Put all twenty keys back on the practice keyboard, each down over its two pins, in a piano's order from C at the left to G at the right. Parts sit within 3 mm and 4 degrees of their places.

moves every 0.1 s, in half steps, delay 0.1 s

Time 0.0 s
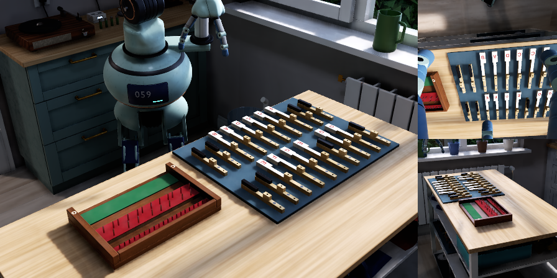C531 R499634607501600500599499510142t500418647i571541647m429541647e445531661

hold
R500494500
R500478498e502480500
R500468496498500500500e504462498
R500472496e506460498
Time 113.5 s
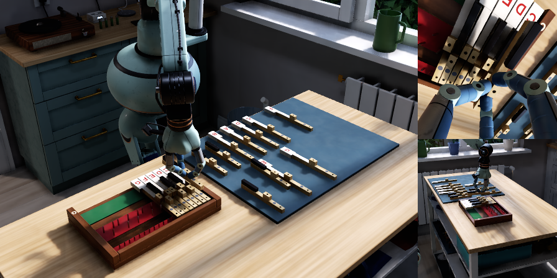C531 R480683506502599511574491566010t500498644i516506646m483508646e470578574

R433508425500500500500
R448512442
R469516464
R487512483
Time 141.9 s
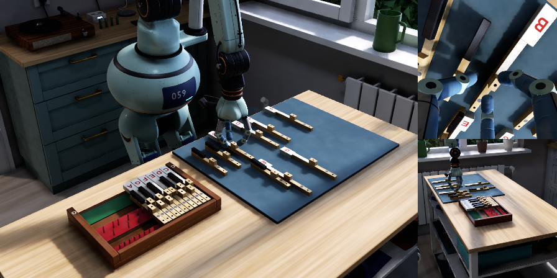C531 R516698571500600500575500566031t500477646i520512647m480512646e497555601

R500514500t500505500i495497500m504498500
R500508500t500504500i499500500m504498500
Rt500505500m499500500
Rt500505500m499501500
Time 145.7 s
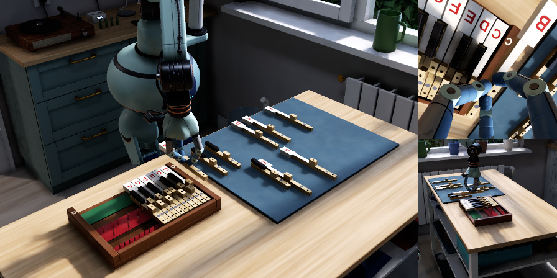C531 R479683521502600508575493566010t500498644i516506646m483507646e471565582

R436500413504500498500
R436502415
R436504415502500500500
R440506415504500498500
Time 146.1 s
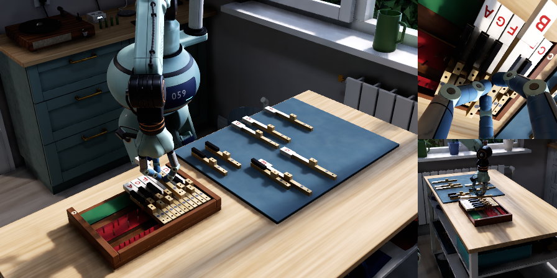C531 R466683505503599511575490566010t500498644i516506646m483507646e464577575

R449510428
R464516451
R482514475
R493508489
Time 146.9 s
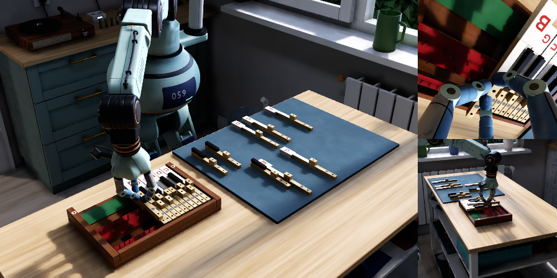C531 R456687491504599513575488566010t500498644i516506646m483507646e456601566

hold
R500500500500502500500
R500504500498504500500m510498496
R500508502496502502500
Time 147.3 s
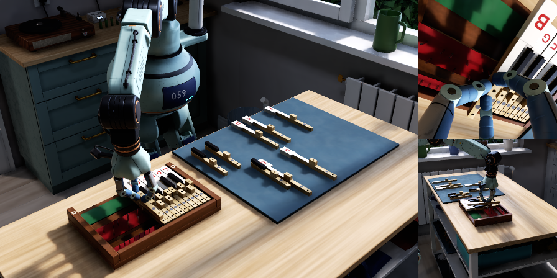C531 R456687491504599512576489565010t500498644i516506646m483508646e456600567

R500512502
R502514500
R500516500
R500512500
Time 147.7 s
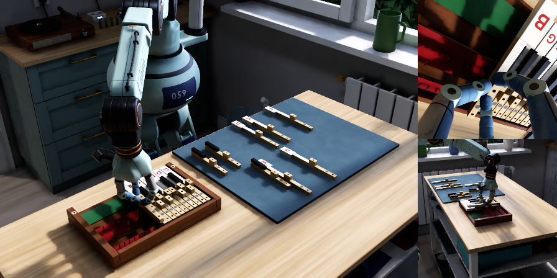C531 R456690491503599511576490565010t500498644i516506646m483508646e457600567

R500508500i490499496
R500508500
R500508500500498500500
R500508500498498498500
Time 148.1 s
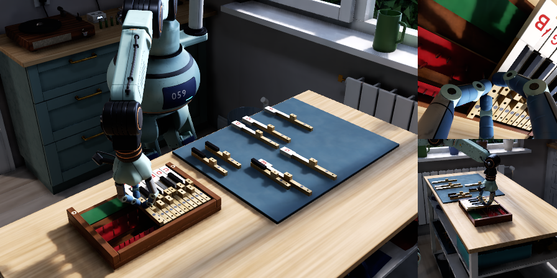C531 R456692491503599511575490565010t500498644i516507646m483508646e457602566

R498510500496498496500
R498510502494500496500
R498508504494502496500
R500506504496504496500
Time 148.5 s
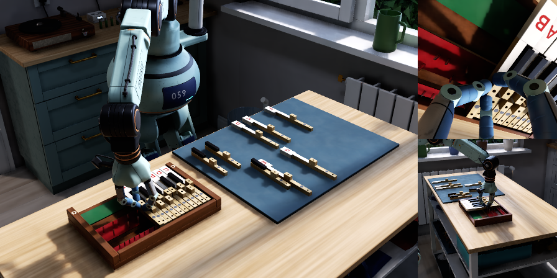C531 R456694492506600508575490565010t500498644i516507646m483508646e456599567

hold
Rt500501499
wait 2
Ri494499498m506499498
Rt500501500i499500500m501500500
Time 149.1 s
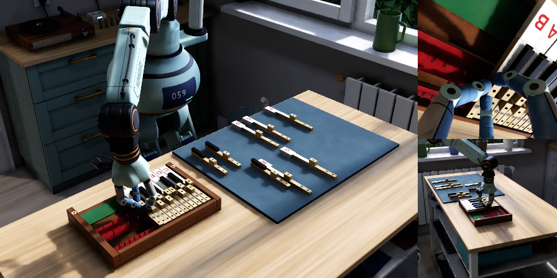C531 R456695492508599507576490564010t500498644i516507646m483508646e455598567

Rt500498500i502501500m498501500
Rt500496500i503502500m497502500
Rt500487501i506505500m494504500
Rt500479502i508507500m492506500
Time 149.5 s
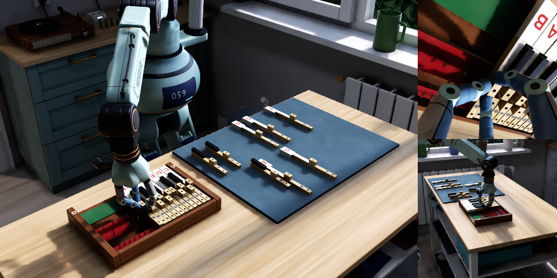C531 R456694492508599507576490564014t500496643i519508646m480509646e455598567

Rt500476503i504504500m493506500
Rt500488501i500502500m494507500
Rt500498501i498501501m495507501
R500498500i497501501
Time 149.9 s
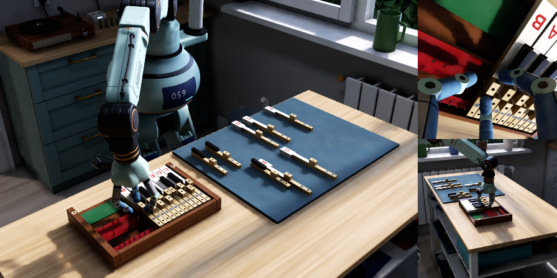C531 R456694492508599507576490564036t500475646i523512646m475511645e455598567

R500490498t500500501i499501500m502503502
R502476500m503501501
R511464511m504500501
R533462539m503498500
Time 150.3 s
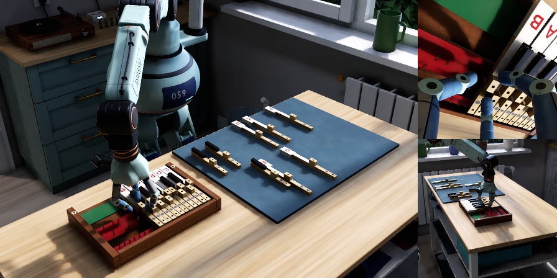C531 R456692491508599507576490564035t500476647i521512647m475514647e455597567

R553466564498500500500
R566478579498498502500
R568490581
R568496581500500502500
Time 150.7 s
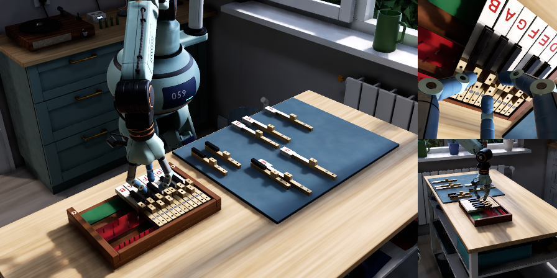C531 R468685506507600505575492565034t500475647i521513646m478512647e464574576

R568498581500500502500
R570500583
R570500583500500502500
R570500583
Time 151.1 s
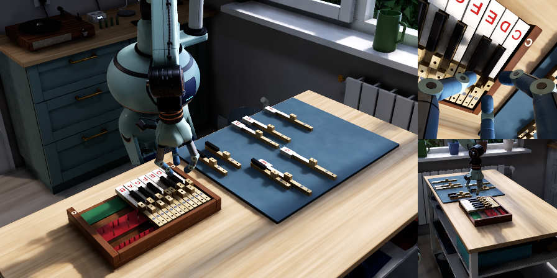C531 R483685524505600504576493565034t500475647i521513646m478512647e473562585

R570498583500498502500
R570498583
R570500583500500500500
R568500581498500500500
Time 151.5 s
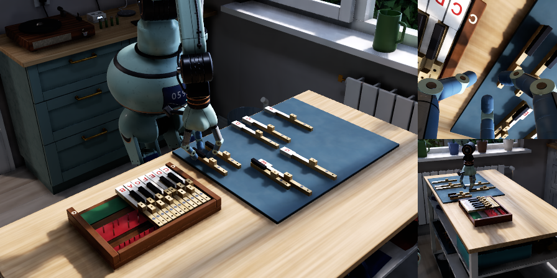C531 R499685542504600503575495566034t500475647i521513646m478512647e482554594

R568500581
R568500581500498502500
R570500581
R570500581500500502500
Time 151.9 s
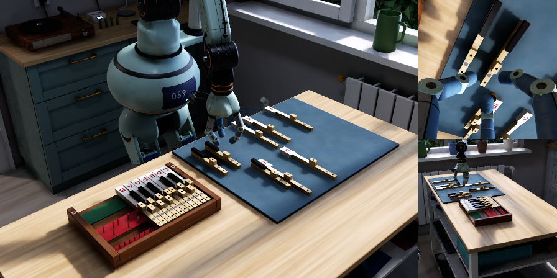C531 R514685560503600502575497566034t500475647i521513646m478512647e491550603

R568500581
R568500581500500500500
R570500581500498502500
R568502583498498502500
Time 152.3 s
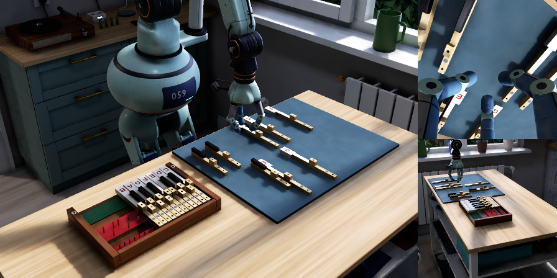C531 R529685578501600501575499566034t500475647i521513646m478512647e500548612

R566510581498500502500
R563524575
R554534560
R531536536
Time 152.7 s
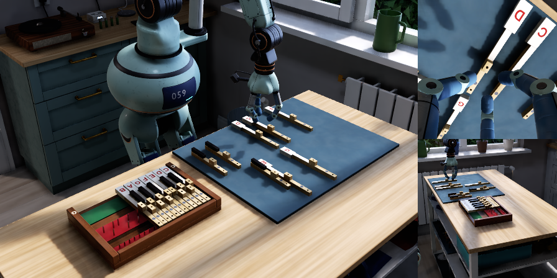C531 R542688593499600499575501566034t500475647i521513646m478512647e508549618

R511530515
R502516504
hold
hold
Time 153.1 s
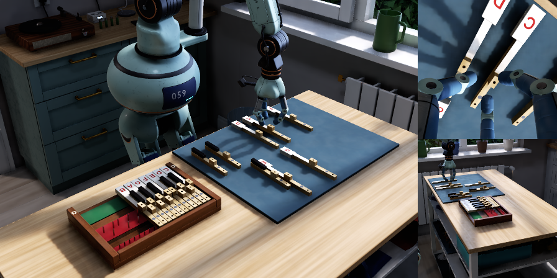C531 R546694598500600500575500566034t500475647i521513646m478512647e513553618

R502504498
R502510498
R502516498
R502522498t500505500i496497500m504498500
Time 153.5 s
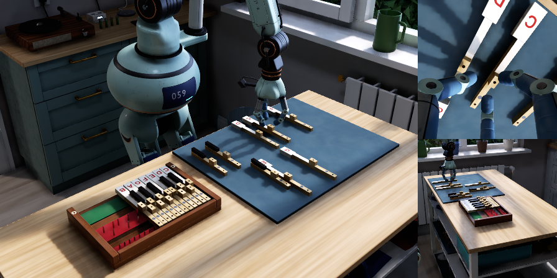C531 R546695598500600500575500566034t500475647i521513646m478512647e514555618

R502524500
R500522500t500505500m504498500
R500514500t500505500i496498500m504497500
R500506500t500505500i499500500m504497500
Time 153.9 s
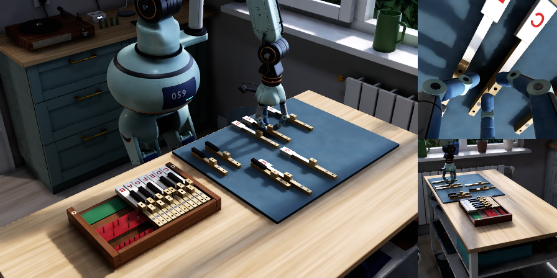C531 R547700597500600500575500566025t500480647i518510647m482510647e517558616

Rt500505500i500501500m501500500
R500502500t500505500m500501500
Rt500505500
Rt500505500
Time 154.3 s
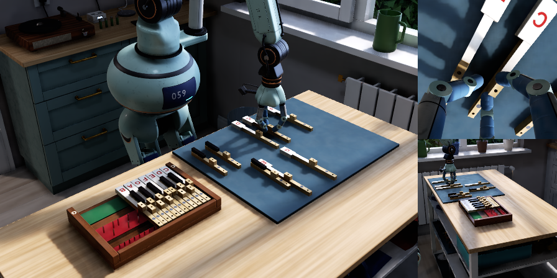C531 R547700597500600500575500566021t500487647i519511647m482510647e517559616

Rt500505500i499500500
Rt500506500
Rt500506500
Rt500502498i495498498m505497498
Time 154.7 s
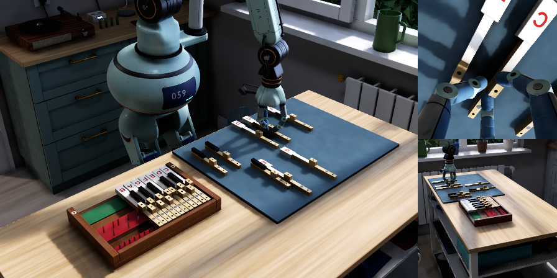C531 R547700597500600500575500566017t500493647i519511647m482510647e517559616

Rt500503497i491495496m510495496
Rt500502497
Rt500504498i491495496m510495496
hold
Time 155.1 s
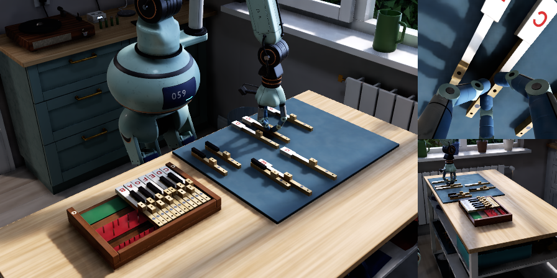C531 R547700597500600500575500566011t500496644i518508646m484507646e517559616

hold
Rm509498496
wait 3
R500498500
R500494500
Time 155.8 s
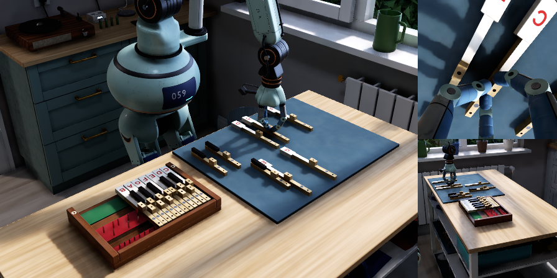C531 R547700597500600500575500566010t500497644i518507646m484506646e517558616

R500482500
R498468498m509499496
R489444489
R478430474i490498496
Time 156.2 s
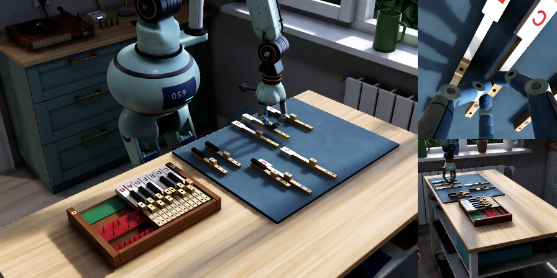C531 R547696597500600500575500566010t500498644i518507646m484506646e515556617

R460442451502500500500
R443462432
R436482421504500500500
R434494421
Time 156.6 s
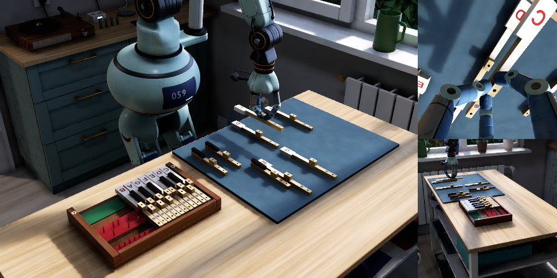C531 R536684585500600501575499566010t500498644i518507646m484506646e501547614

R434498421502500500500
R434500421502500500500
R432500421502500500500
R432500421
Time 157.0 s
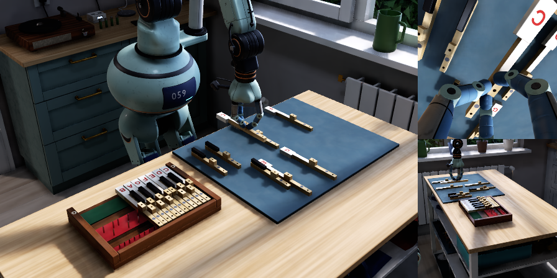C531 R522684568501600504575497566010t500498644i518507646m484506646e493549605

R432500419500500500500
R432502419502500500500
R434500421
R434500421502502500500
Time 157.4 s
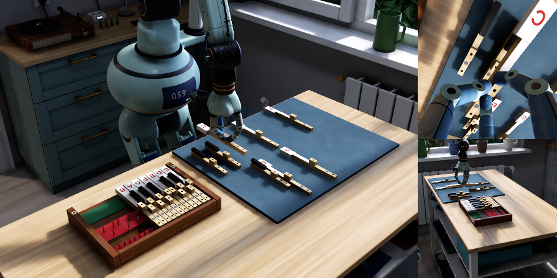C531 R508684553502600505575495566010t500498644i518507646m484506646e487552598

R434500421
R432500419
R434500421500500500500m509499497
R432500419502500500500i490499496
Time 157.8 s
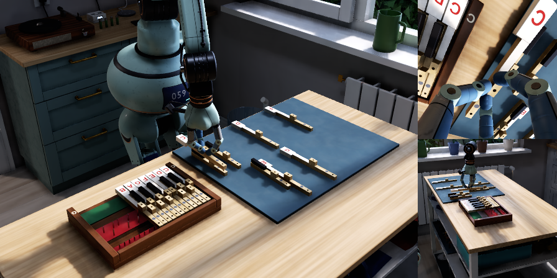C531 R492683533502600507575494566010t500498644i518507646m484506646e477560587

R432502419
R432502421502500500500
R432500419m510498496
R432500421
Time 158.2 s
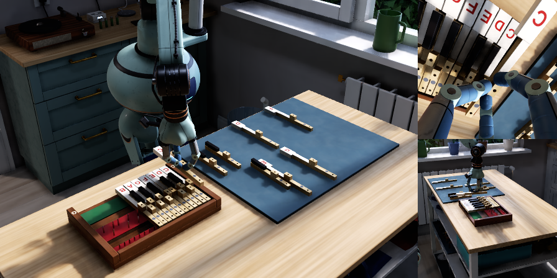C531 R477684516502600509575492566010t500498644i517508646m484507646e468571578

R432502421502500500500
R434502421
R436506421502500500500
R441508425m510499496
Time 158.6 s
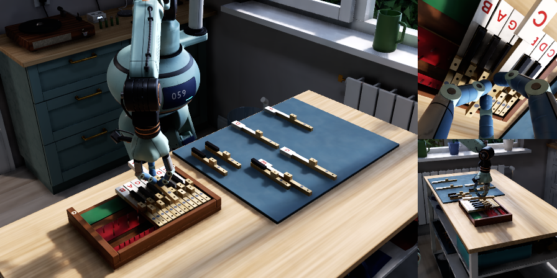C531 R462684499502599511575491566010t500498644i517508646m484507646e460588570

R456514447
R476514472
R491510487
hold
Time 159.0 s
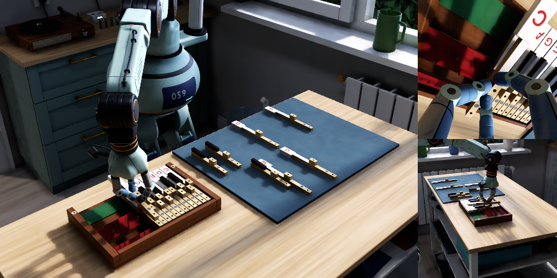C531 R454686489503599511575491566010t500498644i517508646m484507646e455603566

hold
hold
R500504498
R500510498498498498500
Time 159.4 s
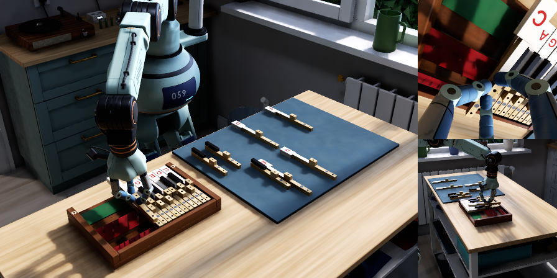C531 R454687489502599511575491566010t500498644i517508646m484507646e455604566

R500514498
R500514500
R500514500
R500512500
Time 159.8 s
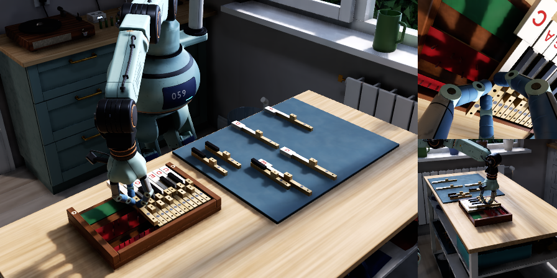C531 R454690489503599510574491566010t500498644i517508646m484507646e455605566

R500510500
R500508500
R500508500500498500500
R500508500
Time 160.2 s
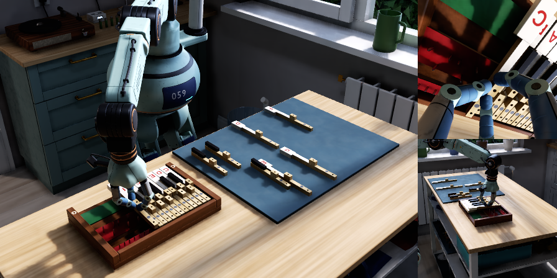C531 R454691489503599510574491566010t500498644i517508646m484507646e455606566

R500510500498498498500
R498514500494498496500
R498512504492502493500
R500508504494504496500
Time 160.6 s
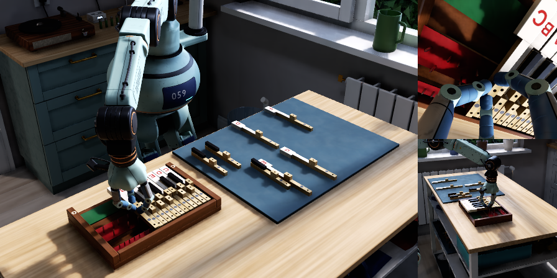C531 R453694489505600508573491568010t500498644i517508646m484507646e454604566

R500504502496502498500
hold
hold
Ri493499498m507499498
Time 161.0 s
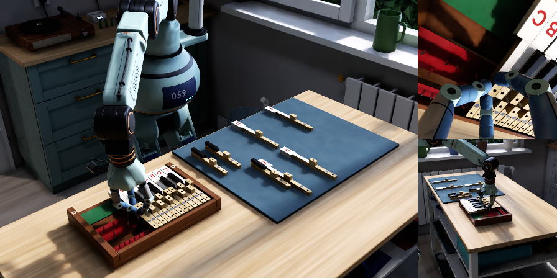C531 R454695489507600505574491567010t500498644i517508646m484507646e454602566

Rt500501500i497500499m503500499
Rt500499500i501501500m499501500
Rt500496500i503502500m497502500
Rt500494500i504502500m496502500
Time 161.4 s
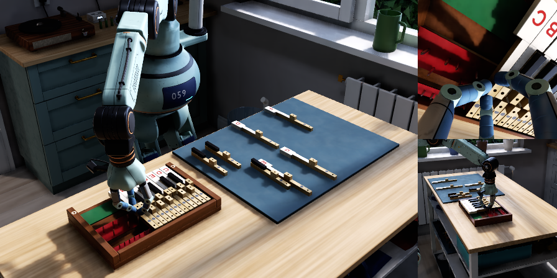C531 R453695489507600505574491567012t500498644i519509646m483508647e454602566

Rt500483502i508506500m492506500
Rt500484502i505504500m495504500
Rt500487502i500502500m500502500
Rt500488503i495499500
